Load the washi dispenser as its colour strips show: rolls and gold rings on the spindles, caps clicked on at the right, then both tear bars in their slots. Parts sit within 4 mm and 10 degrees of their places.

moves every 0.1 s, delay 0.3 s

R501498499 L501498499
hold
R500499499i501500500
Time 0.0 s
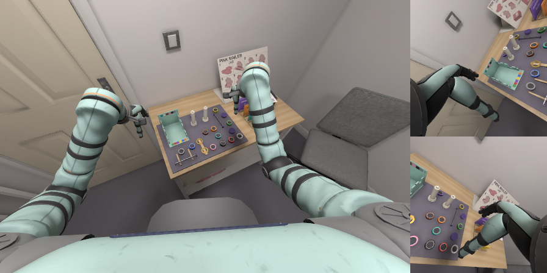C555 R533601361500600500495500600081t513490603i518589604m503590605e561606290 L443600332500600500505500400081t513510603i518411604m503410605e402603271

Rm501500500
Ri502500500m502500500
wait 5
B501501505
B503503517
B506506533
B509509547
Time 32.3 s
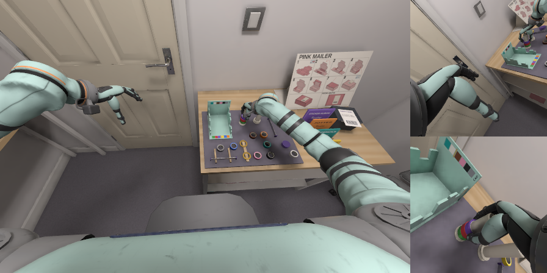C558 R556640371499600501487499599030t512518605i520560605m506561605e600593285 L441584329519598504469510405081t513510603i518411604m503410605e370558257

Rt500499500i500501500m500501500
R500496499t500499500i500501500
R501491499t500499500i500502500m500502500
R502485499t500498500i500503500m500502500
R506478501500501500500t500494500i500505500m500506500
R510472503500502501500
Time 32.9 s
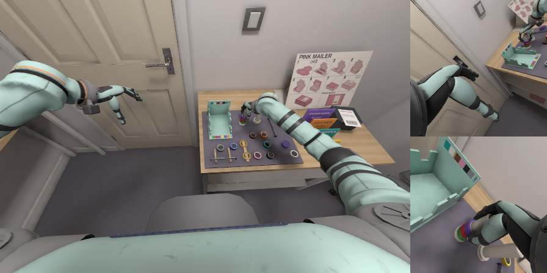C558 R556639371499600501487499599034t512516605i520562605m506563606e600593285 L441584329519598504469510405081t513510603i518411604m503410605e370558257

R512470503500502502500t500497500i500503500m500503500
R511471501501503502500
R504478494501505503500
R495485486501507505500
R489489478502509506500
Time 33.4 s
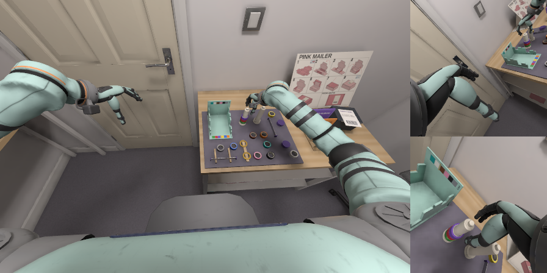C558 R560626372497600501489498599044t512511605i520567605m506568606e604588286 L441584329519598504469510405081t513510603i518411604m503410605e370558257

R487490473502510507500
R490494477501508506500
R495496485501505504500
R498498493
hold
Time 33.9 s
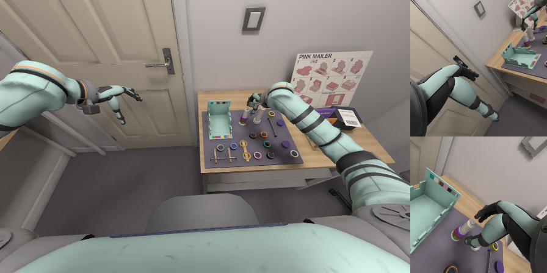C558 R556619362487599506505495600044t512511605i520567605m506568606e607589281 L441584329519598504469510405081t513510603i518411604m503410605e370558257

hold
hold
hold
Rt500498500i499504501m499496498
Rt500491500i497511501m499484490
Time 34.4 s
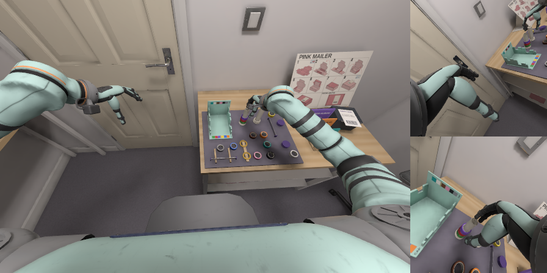C558 R555619360485599507508494599044t512511605i520567605m506568606e608591278 L441584329519598504469510405081t513510603i518411604m503410605e370558257

Rt500484500i495516500m499473476
Rt501482499i495517498m500474465
Rt500487498i495511497m501486470
Rt500493498m501495481
Rt500497499
Rm500499496
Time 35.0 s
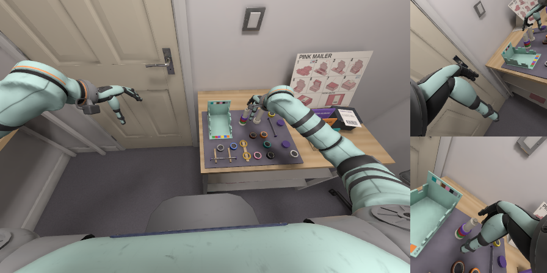C558 R555619360485599507508494599056t513494605i515586605m505539576e608591279 L441584329519598504469510405081t513510603i518411604m503410605e370558258

Rt500505501i500498501
R500500495501503502500t500509499i500493500m500500499
R500503490501506504500t500513494i500488494
R500507485502509506500t500513488i500487490
R500510481503512508500t501510491i500491492
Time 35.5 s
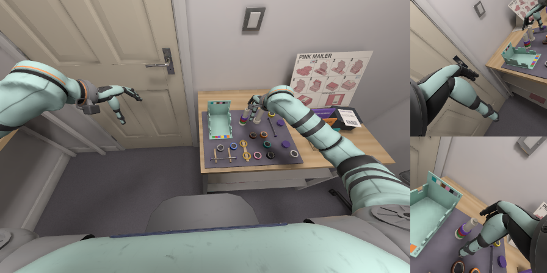C558 R555619360485599507509494599057t513492604i513587605m505536562e608591279 L441584329519598504469510405081t513510603i518411604m503410605e370558258

R500513479503513509500t500504499i500496499m500500499
R500516479502513510500t500501498i500499497m500500501
R499518479502513510500i500501499m500500501
R499520479503514509500t500503498i500498499m500500499e493519471
R498520479503514509500t500500498i500499496m500501500
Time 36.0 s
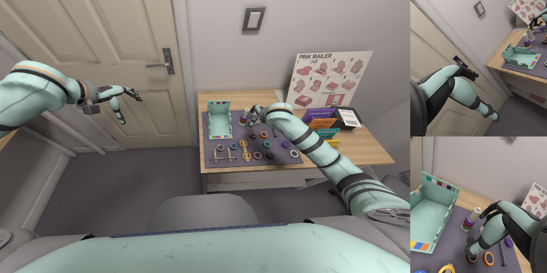C558 R554625351473595516530493595033t513508596i513571597m505536562e608598269 L441584329519598504469510405081t513510603i518411604m503410605e370558258

R498520479503513509500t500500499i500499499m500501500
R497521481503513509500t500502500i501498499m500500499
R496522483503513508500t500500498i500500498m500499500
R496520487502511507500t500501500i500499499
R496516490501508506500t500503499i500497499m500500498
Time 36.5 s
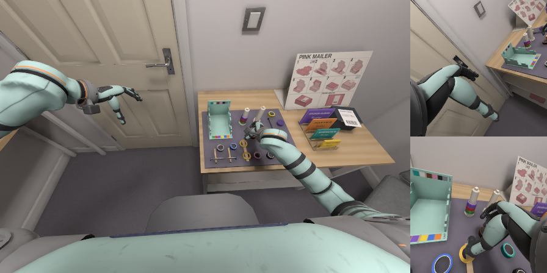C558 R553636341462588530555496584032t513509592i513570594m505537562e604609252 L441584329519598504469510405081t513510603i518411604m503410605e370558258

R498514494501504504500t500499499i500501499m500500501
R500513497501502501500t500499499m500500501e499501497
R500508498
hold
hold
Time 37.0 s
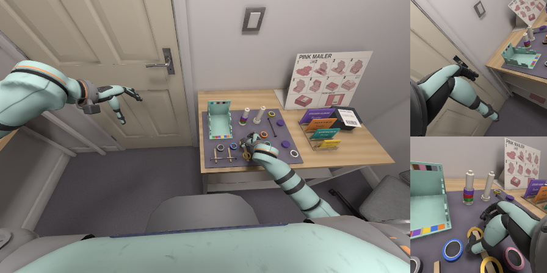C558 R551646336458582538567500574029t513511591i513568592m505536562e596616241 L441584329519598504469510405081t513510603i518411604m503410605e370558258

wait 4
R501499500
hold
R500498500
hold
hold
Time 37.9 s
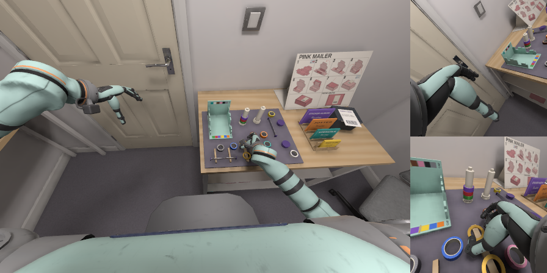C558 R551648336458582539567499574031t513510591i513570591m505536562e596616240 L441584329519598504469510405081t513510603i518411604m503410605e370558258

R501506499500500501500
R501513500
R501512500
R500509499
hold
R500500499
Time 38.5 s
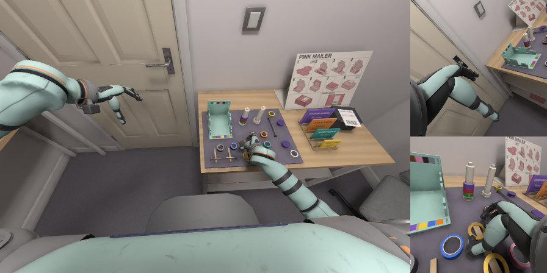C558 R551651336458582539567500574031t513510591i513570591m505536562e596616240 L441584329519598504469510405081t513510603i518411604m503410605e370558258

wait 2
Rt500502500i500497500
Rt500504499i500495500
hold
Rt501505500i501495500
Ri500495500
Rt500503500i500495500
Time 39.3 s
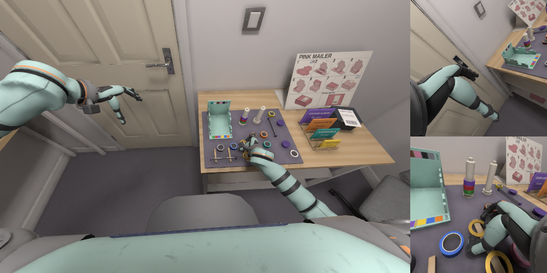C558 R551653336458582539567500574028t513511591i513567591m505536562e595616240 L441584329519598504469510405081t513510603i518411604m503410605e370558258

Rt500502500i501495500
Rt499498500i500499500
Rt500501500i501497499m500500498
Rt500503499m500500497
R501498500t500504499i500495499
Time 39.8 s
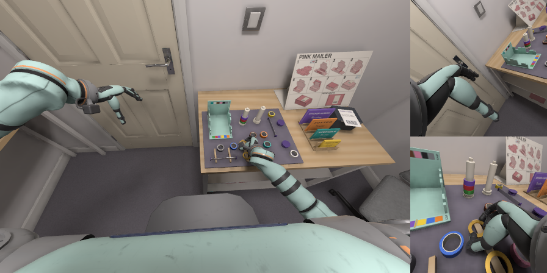C558 R551653336458582539567500574021t514515591i514561592m505536562e595616240 L441584329519598504469510405081t513510603i518411604m503410605e370558258

R502494501t500504499i500495499m500500497
R504488505m500500497
R508482514i501494498
R513476523m500500497e510491523
R515469529
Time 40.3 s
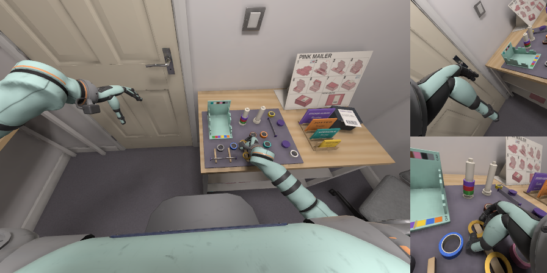C558 R551652337458582539567500574021t514515591i514561592m505536559e596616240 L441584329519598504469510405081t513510603i518411604m503410605e370558258

R515463532
R514461533m500501498
R512462532e506485533
R508469528
R504477523
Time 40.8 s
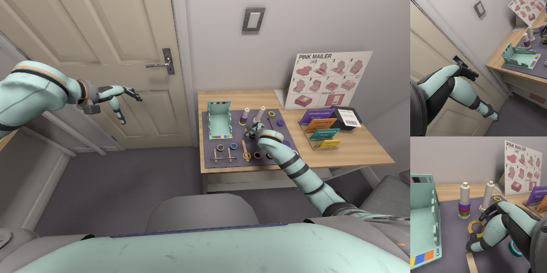C558 R557638350458582539567500574021t514515591i514561592m505536555e600612253 L441584329519598504469510405081t513510603i518411604m503410605e370558258

R499486516
R496493511
R497497505
hold
R500498499
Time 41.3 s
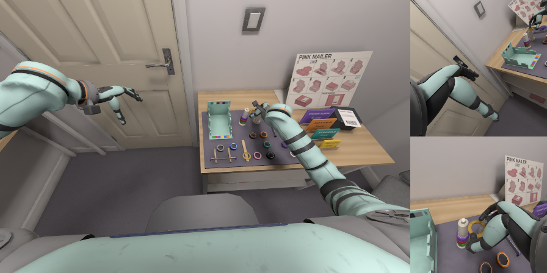C558 R561624364458582538567500574022t514515591i514561592m505537554e600606267 L441584329519598504469510405081t513510603i518411604m503410605e370558258

hold
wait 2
R495500507
R489501513
R489503513
R492505509
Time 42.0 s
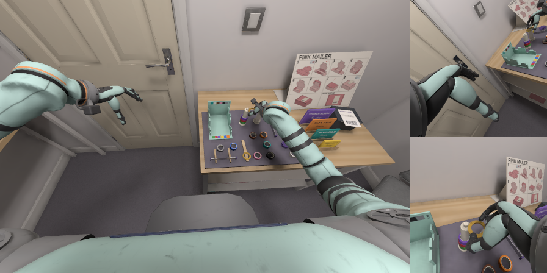C558 R560624366458582539567500574022t514515591i514561592m505537554e599606269 L441584329519598504469510405081t513510603i518411604m503410605e370558258

R497506504
R500507500
R501512498
R500516499
R500519499e500502498
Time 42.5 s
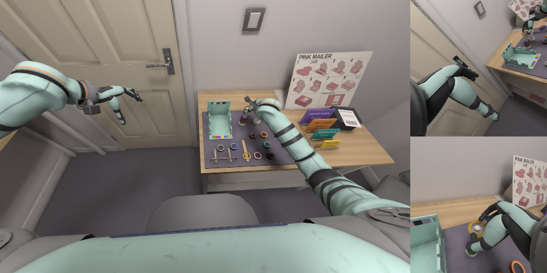C558 R556627372458582539567500574022t514515591i514561592m505537554e594606273 L441584329519598504469510405081t513510603i518411604m503410605e370558257

R501520499
R501517499
R500511499
R501505498
hold
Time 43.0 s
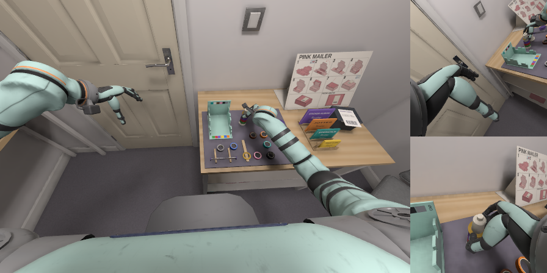C558 R555636372458582539567500574022t514515591i514561592m505537554e594607272 L441584329519598504469510405081t513510603i518411604m503410605e370558258

R500499499
hold
hold
hold
R501498499t499502499i500497499
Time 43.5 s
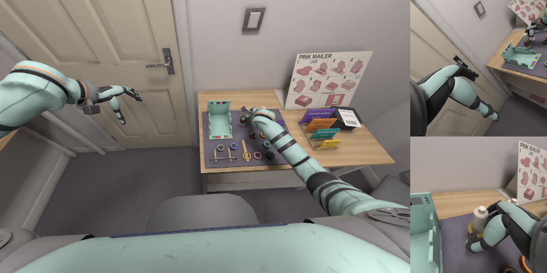C558 R555640372458582539567500574022t514515591i514561592m505537554e593608271 L441584329519598504469510405081t513510603i518411604m503410605e370558258

R501497499t501500500i500499500
Rt500499500i500501500
R500496499t500498500i500502500
R500491499t500497500i500503500
R501486499500499500500t499493501i499508500m500499504
R505483495499498499500t497496500i499507499m500500505
R510482491499497497500m500500505
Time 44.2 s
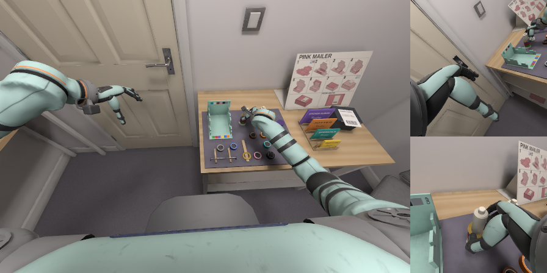C558 R555639372458582539567500574023t514514591i514562592m505537554e593608271 L441584329519598504469510405081t513510603i518411604m503410605e370558258

R514482493498495496500t499500499m500500505
R516481499497494495500
R518479508497492493500t501500500e517478515
R518479515497491492500t501500500m500500501
R514483514497494494500
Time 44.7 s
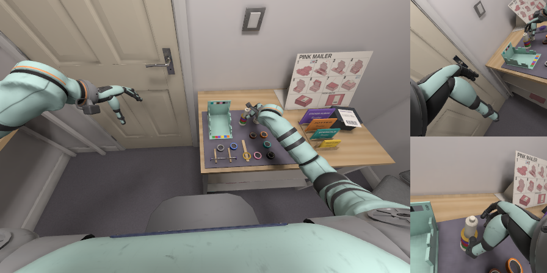C558 R559631369459584535564499577031t511509591i513570591m505537560e598605271 L441584329519598504469510405081t513510603i518411604m503410605e370558258

R508489509498496496500
R504493504
hold
hold
hold
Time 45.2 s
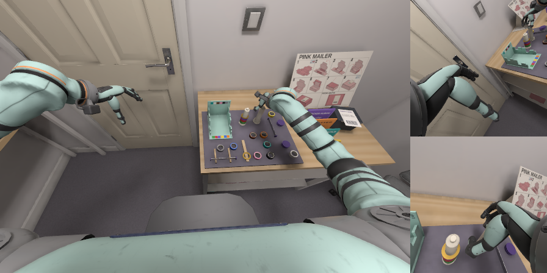C558 R567623375466591525553496585031t513509591i513570591m505537562e604595278 L441584329519598504469509405081t513510603i518411604m503410605e370558257

hold
hold
R500500499
R499500498
hold
hold
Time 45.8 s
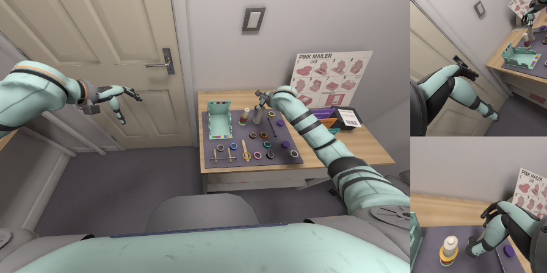C558 R567622375466591525553496585031t513509591i513570591m505537562e604595278 L441584329519598504469510405081t513510603i518411604m503410605e370558257

hold
Rt500500501i500501502m500500501
Rt501497506i501505508m499501510
Rt502490511i502512512m499512529
Rt500484511i505517510m499531539
Rt500484506m501548531
Rt501490502i505505501m501538515
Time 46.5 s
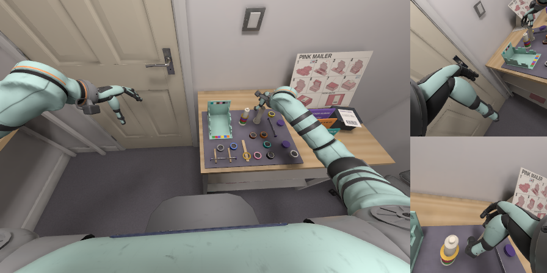C558 R567623375466591525553496585035t513507595i513574597m505536568e604595278 L441584329519598504469510405081t513510603i518411604m503410605e370558257

Rt500497500m501523502
Rt499499500i502500500m501511500
hold
R506501499499498498500t499505501i501493501m500493500
R515505500498495495500t500511501i500487501m500489500
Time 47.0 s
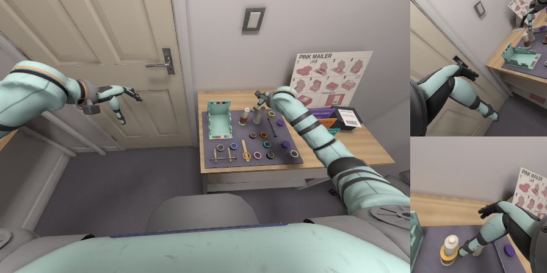C558 R567623375466591525553496585081t514490604i519589604m505585605e604595278 L441584329519598504469510405081t513510603i518411604m503410605e370558257

R526510501497492493500t500512501i500486501m500489500
R536516502496490490500t500512500i500489500m500489500
R539519506495488488500t499509500i500496500m500495500
R538518511494487487500t500504500i500496500m500495500
R535517514495487488500t500499500i500501500m500499500
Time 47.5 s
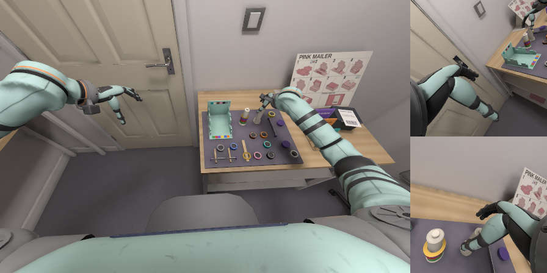C558 R576627375472594519544495589062t513501605i520575606m505577606e607593278 L441584329519598504469510405081t513510603i518411604m503410605e370558258

R531518515495487488500t500503500i500498500m500497499
R525517513495489488500t500501500
R518514510496491490500i500499500
R511512506498494494500t500505500i500497500m500496500
R505512502499497497500t500500499i500500499m500500501
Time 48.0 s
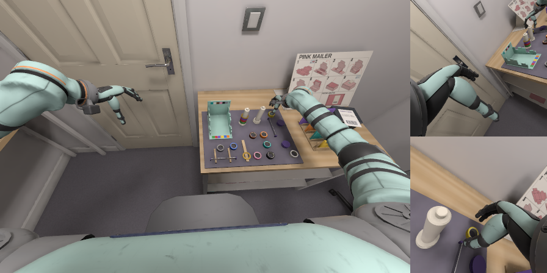C558 R596639382492600503520498598051t513507605i520571606m505571605e608586284 L441584329519598504469510405081t513510603i518411604m503410605e370558257

R501509500500499498500t500504500i500498500m500498500
R500503499t500499500i500501500m500502500
R500499499m500501500
hold
hold
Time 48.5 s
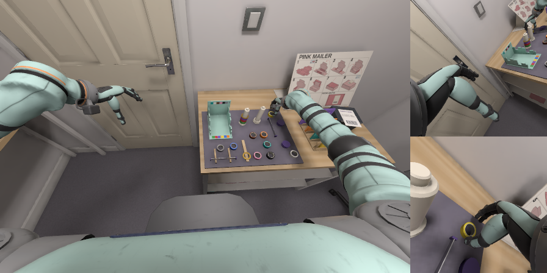C558 R600645385500600500513500599046t513510604i520569605m505568605e602585290 L441584329519598504469510405081t513510603i518411604m503410605e370558257

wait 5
R500505499
R501511499
R501512499
R500509499
R500504499
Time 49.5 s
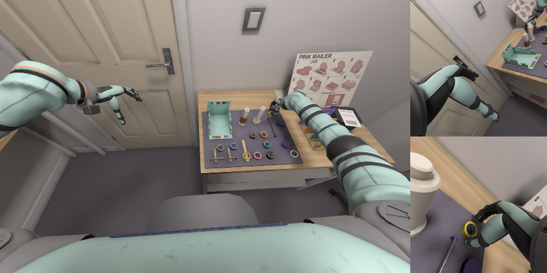C558 R600648385500600500513500599048t513509605i520570605m505570605e601585290 L441584329519598504469510405081t513510603i518411604m503410605e370558257

hold
hold
Rt500503500i500497500m500497500
R500499499t500508500i500492500m500492500
Rt500501500i500497500m500497500
R499498499t500506499i500498499m500498499
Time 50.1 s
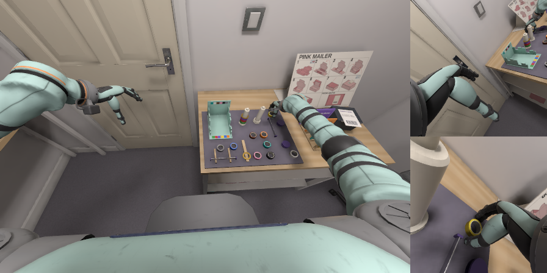C558 R601651385500600500513500599048t513510605i520570605m505569605e599587291 L441584329519598504469510405081t513510603i518411604m503410605e370558257

R500497499t500502500i500498500m500498500
Rt500504500i500495500m500495500
R500497499t500504500
R499495499t500499500i500495500m500501500
R498487498t500504500i500499500m500499500
